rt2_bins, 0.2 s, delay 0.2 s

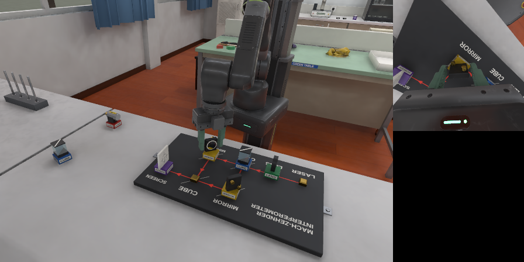R 485 81 58, 0 0 -100, -84 54 0, 52. Camera 1005 407 486, -68 -50 -53, -61 79 3

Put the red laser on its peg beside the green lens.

0 128 128 138 128 128 128 135
